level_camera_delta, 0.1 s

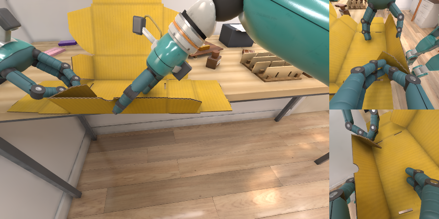R -70 185 238, -65 76 -1, 26 23 94, 96, tips 0 -56 145, 12 55 147, -12 59 146. L -199 171 236, 76 65 -6, -8 0 -100, 0, tips 0 5 143, 12 -4 146, -12 -4 146. Base. Head -8 44. Camera 1024, 0 69 72, 100 0 0

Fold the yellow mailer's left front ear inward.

R501515499494500500490t500506501i500497500m500495501 L500501501500500500500t500500500i500500500m500501500 B500500500
